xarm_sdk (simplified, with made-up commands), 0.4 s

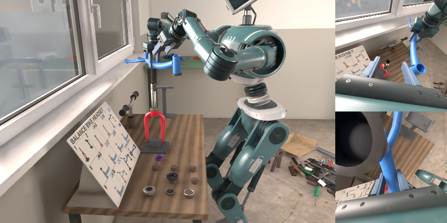R 433 -236 385, 4 -11 -99, -89 -45 2, 31. L 422 26 492, 41 -65 -64, -84 -54 1, 60. Base. Camera 562 1264 662, -12 -93 -34, -99 14 -2
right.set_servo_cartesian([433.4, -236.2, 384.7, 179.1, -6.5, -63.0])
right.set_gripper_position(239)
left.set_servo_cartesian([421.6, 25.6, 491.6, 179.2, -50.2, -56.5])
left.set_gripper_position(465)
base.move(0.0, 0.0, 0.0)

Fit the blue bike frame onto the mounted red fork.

right.set_servo_cartesian([421.2, -235.0, 380.2, 179.3, -6.6, -91.4])
right.set_gripper_position(0)
left.set_servo_cartesian([420.8, 26.2, 491.9, 179.3, -50.3, -56.5])
